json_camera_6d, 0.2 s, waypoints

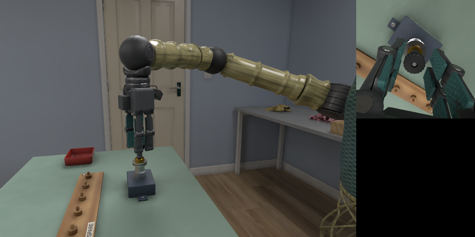R -104 65 612, 0 98 20, 57 16 -81, 38. Camera 313, 0 -98 -19
{"arm": {"position": [-0.104, 0.065, 0.612], "rotation": [0.824, -0.108, 0.557, 0.567, 0.164, -0.807], "gripper": 0.038}}

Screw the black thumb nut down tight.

{"arm": {"position": [-0.104, 0.065, 0.612], "rotation": [0.828, -0.108, 0.550, 0.560, 0.164, -0.812], "gripper": 0.015}}
